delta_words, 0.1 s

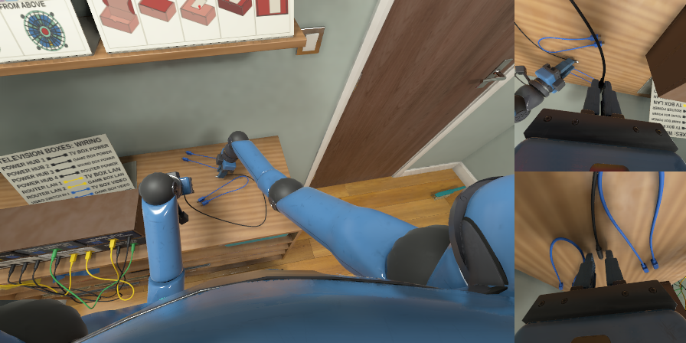R -164 802 488, -42 90 -8, 18 0 -98, 22. L -247 620 317, -10 88 46, -98 0 -22, 10. Base. Camera 833, 0 85 53, 100 0 0

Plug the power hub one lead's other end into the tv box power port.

R down 11 tipaway 0 L right 0 close 9 B500500500
